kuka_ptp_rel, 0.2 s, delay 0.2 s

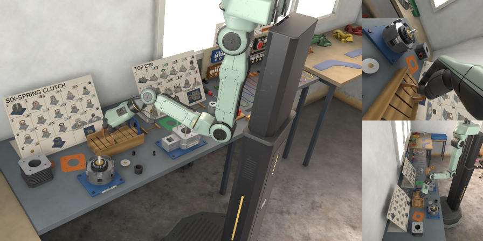R joints -13 -7 115 23 -62 -68, 535 175 122, 50 -9 -86, 34 94 10, 0, tips 19 45 149, 23 61 150, 8 53 81, -14 50 72. Torso joints 704. Base. Camera -424 1202 1178, 41 -71 -58, -84 -54 8

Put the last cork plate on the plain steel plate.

PTP_REL {A1 0.03, A2 0.79, A3 3.28, A4 -0.71, A5 -3.78, A6 1.68}
SET_middle({middle_x -0.5, middle_y 0.5, middle_z -1.7})
SET_ring({ring_x 0.0, ring_y 0.8, ring_z -1.4})
